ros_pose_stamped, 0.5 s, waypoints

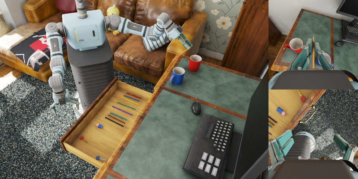R 553 -212 155, 0 0 -100, 0 -100 0, 120. L 435 597 369, 53 58 -62, 81 -56 17, 6. Camera 1423 -44 1139, -67 19 -72, 28 96 0
right_pose: {position: {x: 0.5526, y: -0.2118, z: 0.1554}, orientation: {x: -1.000, y: 0.000, z: 0.000, w: 0.000}}
right_gripper: {position: 0.1200}
left_pose: {position: {x: 0.4354, y: 0.5965, z: 0.3695}, orientation: {x: -0.781, y: -0.448, z: -0.416, w: 0.132}}
left_gripper: {position: 0.0064}

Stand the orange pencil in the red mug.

right_pose: {position: {x: 0.5527, y: -0.2119, z: 0.1552}, orientation: {x: -1.000, y: 0.000, z: 0.000, w: 0.000}}
left_pose: {position: {x: 0.4202, y: 0.7392, z: 0.3918}, orientation: {x: -0.678, y: -0.490, z: -0.446, w: 0.319}}
left_gripper: {position: 0.0000}
